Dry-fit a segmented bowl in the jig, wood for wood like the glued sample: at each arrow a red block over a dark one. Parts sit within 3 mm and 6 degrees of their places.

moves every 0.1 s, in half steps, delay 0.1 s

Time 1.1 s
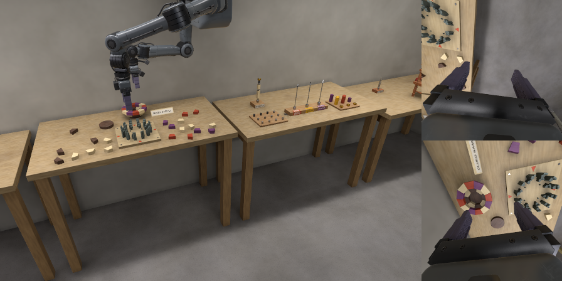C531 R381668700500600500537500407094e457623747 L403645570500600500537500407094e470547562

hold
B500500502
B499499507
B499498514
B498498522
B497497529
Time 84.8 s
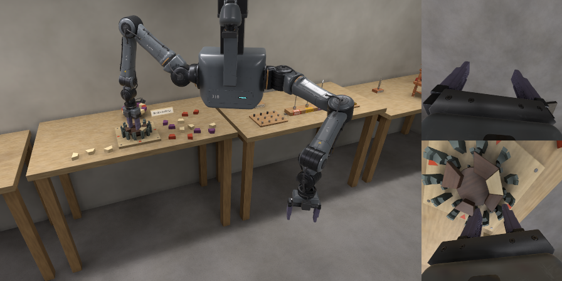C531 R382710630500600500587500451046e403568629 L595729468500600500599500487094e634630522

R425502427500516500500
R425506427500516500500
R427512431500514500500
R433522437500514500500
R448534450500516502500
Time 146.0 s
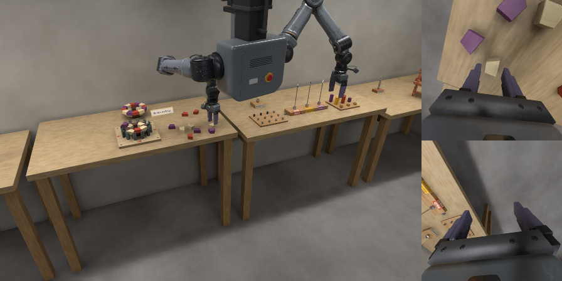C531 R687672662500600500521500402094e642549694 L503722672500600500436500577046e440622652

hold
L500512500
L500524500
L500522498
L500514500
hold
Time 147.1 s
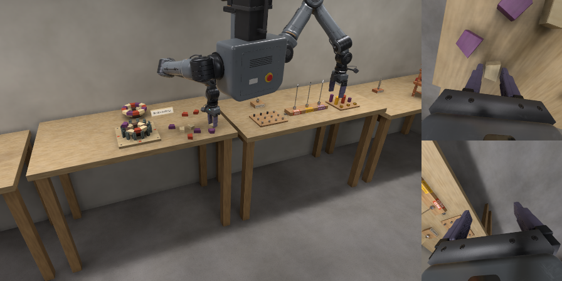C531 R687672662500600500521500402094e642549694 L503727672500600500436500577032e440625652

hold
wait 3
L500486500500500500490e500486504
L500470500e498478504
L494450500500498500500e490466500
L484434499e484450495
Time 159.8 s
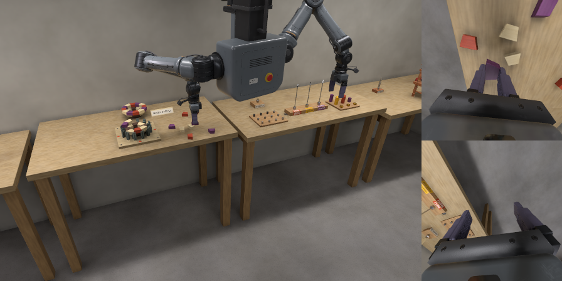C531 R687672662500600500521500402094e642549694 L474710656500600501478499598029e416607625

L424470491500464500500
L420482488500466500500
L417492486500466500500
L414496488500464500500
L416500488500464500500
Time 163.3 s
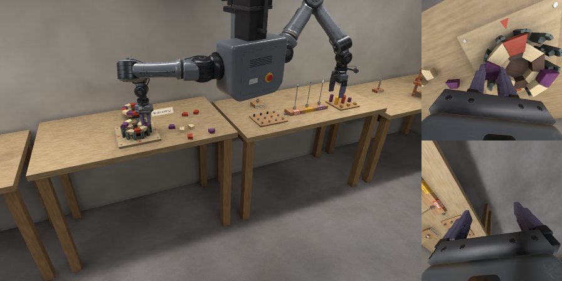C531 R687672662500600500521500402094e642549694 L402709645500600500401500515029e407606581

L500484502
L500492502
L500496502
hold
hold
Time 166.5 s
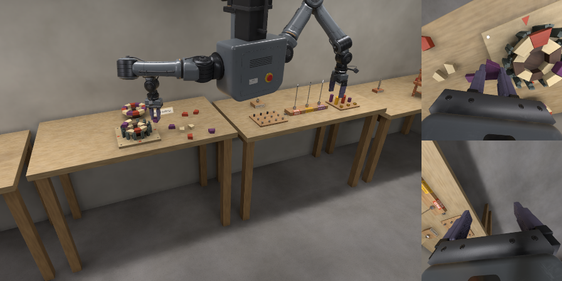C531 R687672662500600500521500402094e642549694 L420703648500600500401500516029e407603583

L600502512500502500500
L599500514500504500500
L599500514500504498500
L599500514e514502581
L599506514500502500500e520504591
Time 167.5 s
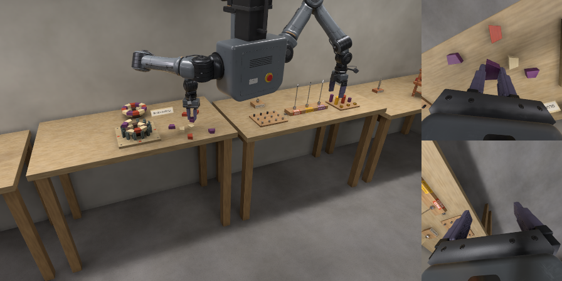C531 R687672662500600500521500402094e642549694 L475710656500600500402500522029e417611627

L516542501
L504530500
L500520500500502500500
L500512500
L500516500
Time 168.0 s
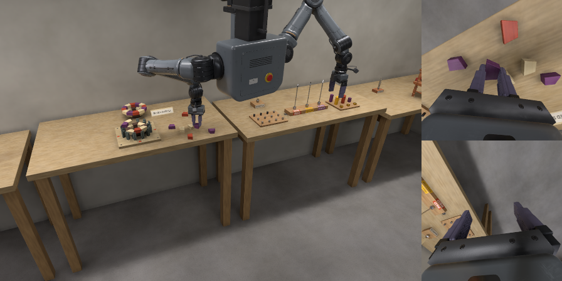C531 R687672662500600500521500402094e642549694 L479719656500600500403500524029e419617630

L500524500
L500526500
L500524500
L500522498
L500518500
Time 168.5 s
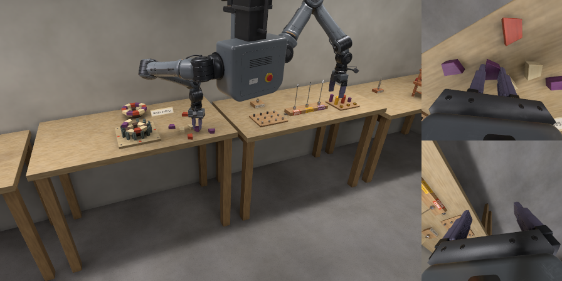C531 R687672662500600500521500402094e642549694 L479725656500600500403500524029e420621630

hold
L500502500
hold
hold
L498500500500500500517
hold
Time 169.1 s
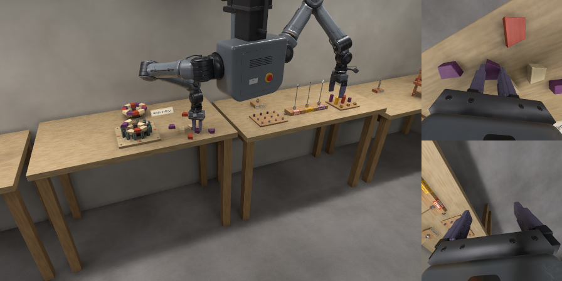C531 R687672662500600500521500402094e642549694 L479727656500600500403500524029e420622630

L500500500
hold
hold
hold
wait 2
L500492500e500488504
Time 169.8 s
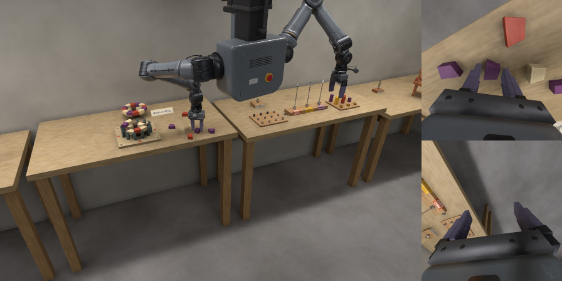C531 R687672662500600500521500402094e642549694 L479727656500600500403500524046e420622630

L500484500
L500480500
L500482500
L500488500
L500494500
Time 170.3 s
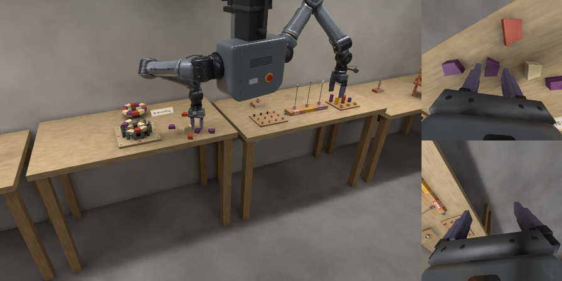C531 R687672662500600500521500402094e642549694 L479723656500600500403500524046e420619630

L500496500
hold
hold
hold
L500512502
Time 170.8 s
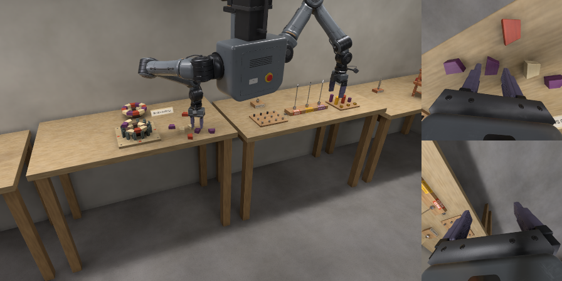C531 R687672662500600500521500402094e642549694 L479722656500600500403500524046e419618630

L498524502
L500522500
L500514500
L500508502
hold
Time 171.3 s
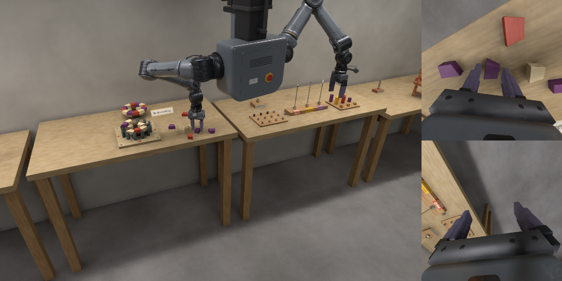C531 R687672662500600500521500402094e642549694 L478727657500600500403500524046e420621630

hold
L500498500500500500475
hold
L500500500
hold
hold
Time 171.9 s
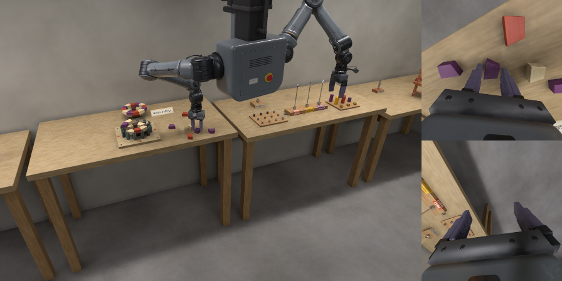C531 R687672662500600500521500402094e642549694 L478727657500600500403500524030e420621630

hold
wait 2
L500486500
L498468500
L492448500500500500490
L484432497500498500500e485452483
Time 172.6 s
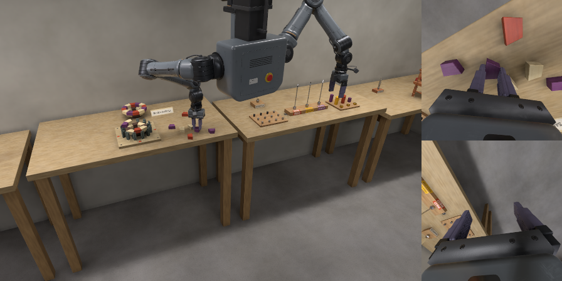C531 R687672662500600500521500402094e642549694 L478723657500600500403500524029e419619629

L462424494e476440463
L438426491500498500500e465440436
L418442488500496500500e464456414
L405462486498496500500e468468407
L401480486
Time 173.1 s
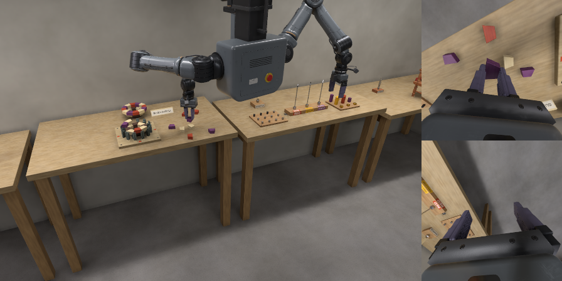C531 R687672662500600500521500402094e642549694 L462704654500600500402500522029e410604610

L397492485500498500500
L395500485500496500500
L395500485500496502500
L395500485
L395500485500498500500e500494450
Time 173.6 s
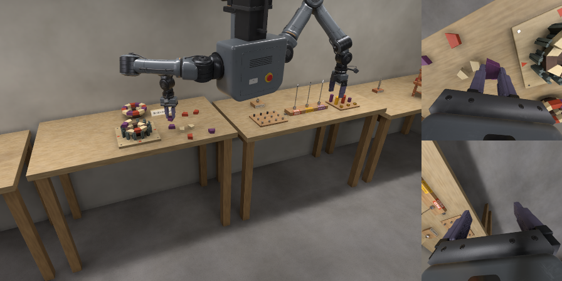C531 R687672662500600500521500402094e642549694 L433702650500600500402500519029e407604587

L397500485500496500500
L402500488
L416502488500496502500
L432506491
L454512494
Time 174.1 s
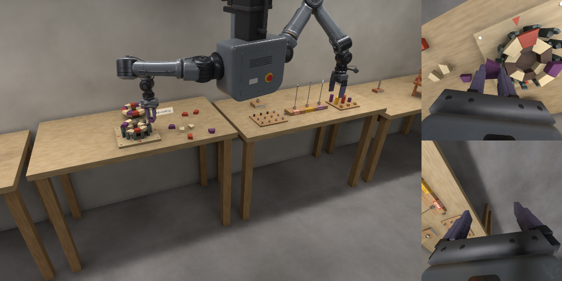C531 R687672662500600500521500402094e642549694 L407702646500600500401500516029e407604580

L474516497500498500500
L488512499
L498508500
hold
hold
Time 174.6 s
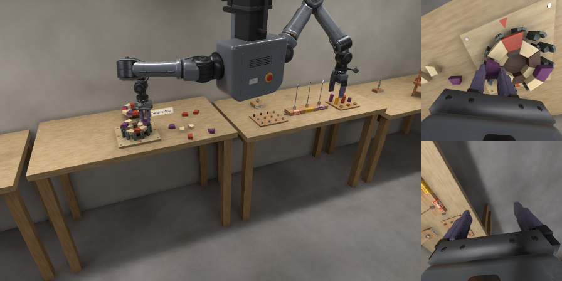C531 R687672662500600500521500402094e642549694 L402705646500600500401500515029e407605580

hold
L500508502
L500518500
L500522498
L500524498
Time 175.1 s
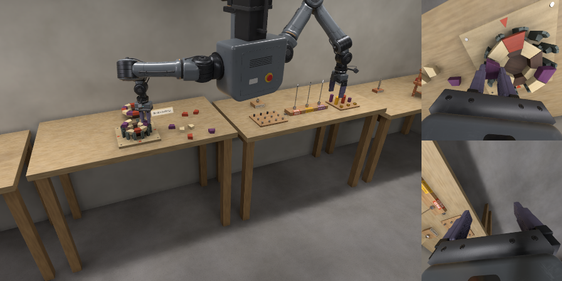C531 R687672662500600500521500402094e642549694 L402708646500600500401500515029e407606581

L500522498
L500516500
L500508500
hold
hold
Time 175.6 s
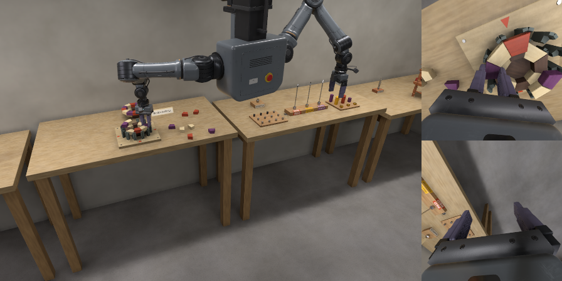C531 R687672662500600500521500402094e642549694 L402712646500600500401500515029e407607582

L500502500500500500510
L500502500500500500506
hold
hold
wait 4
L500486500
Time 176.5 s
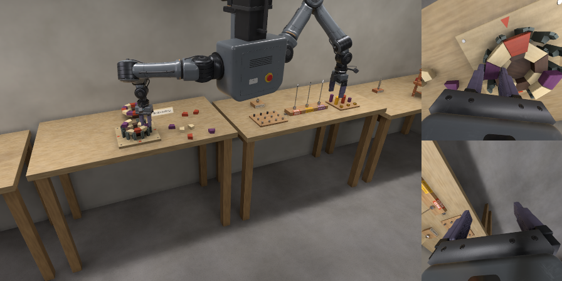C531 R687672662500600500521500402094e642549694 L402712646500600500401500515035e407607582

L504474504500500500511e500486496
L521474523e499482518
L540480546
L557488565500502500500
L567496573500504500500
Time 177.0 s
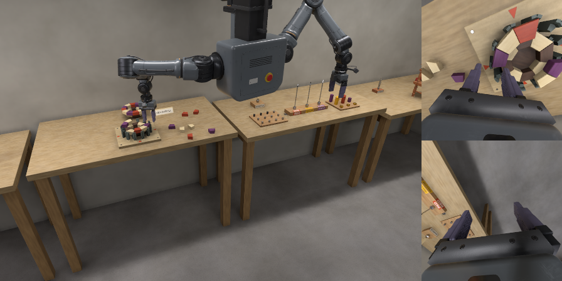C531 R687672662500600500521500402094e642549694 L410707655500600500401500516046e407604589

L571500577
L571502577500502500500e514496589
L571500579500504500500
L571498579
L571500577500502500500
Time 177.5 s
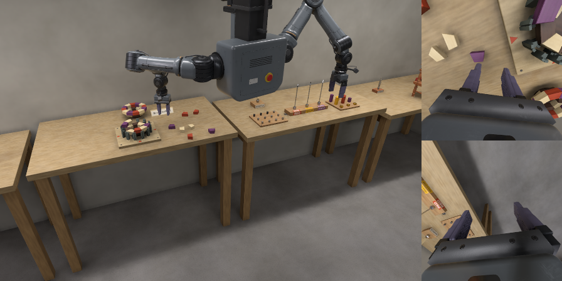C531 R687672662500600500521500402094e642549694 L428706674500600500402500519046e410604609

L571502577500504500500
L571502577e538506584
L571504577502502500500e545506580
L569506577502504500500e551508578
L569508577e559512577
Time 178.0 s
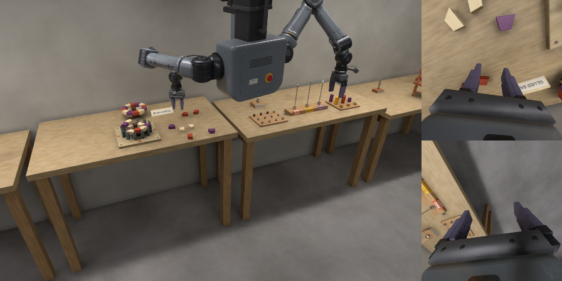C531 R687672662500600500521500402094e641549694 L447707696500600500402500521046e420606633

L571512579500502500500e569514577
L571518575500504500500e573518571
L567522573e577522567
L559530567502502500500
L550536554502504500500
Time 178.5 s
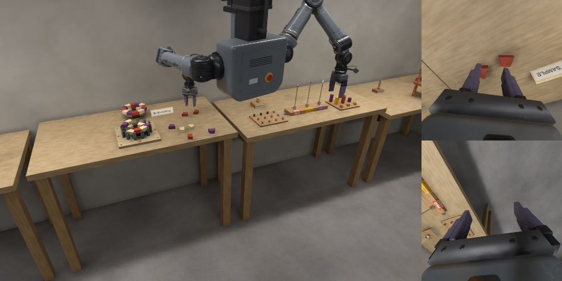C531 R687672662500600500521500402094e642549694 L466712717500600500403500524046e440611654

L536540538
L519536523500502500500
L506530510
L500520502
L500510500
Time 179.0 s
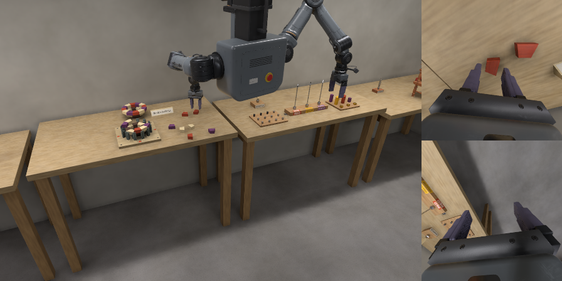C531 R687672662500600500521500402094e642549694 L473722725500600500403500526046e454619662

L500504500
hold
hold
L500512500
L500522500
L500522500
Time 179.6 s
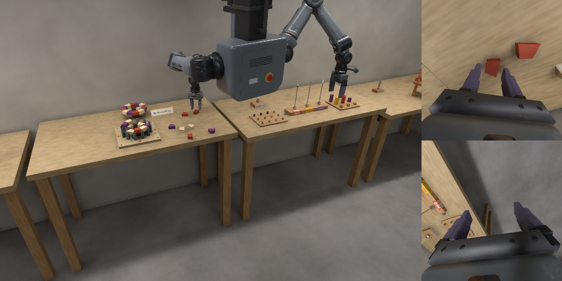C531 R687672662500600500521500402094e642549694 L473724725500600500403500526046e455621662

L500514502
L500508502
hold
L500500498
L500500498500502500475
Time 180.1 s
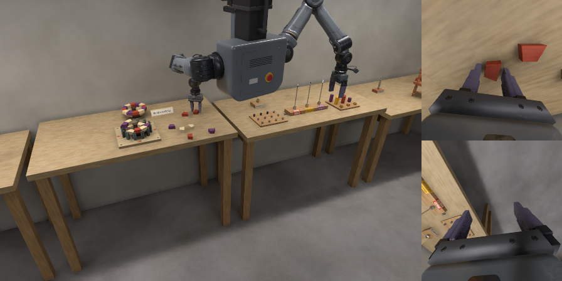C531 R687672662500600500521500402094e642549694 L473727725500600500403500526046e456623662

hold
L500500500500500500500
hold
hold
hold
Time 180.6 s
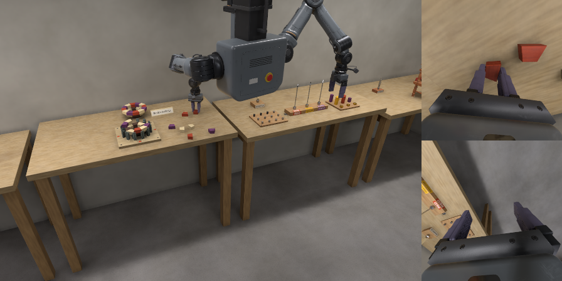C531 R687672662500600500521500402094e642549694 L473727725500600500404500527029e456623662

hold
hold
L500486500
L498468500
L492446498500506500500
L486430491500512500500e466446491
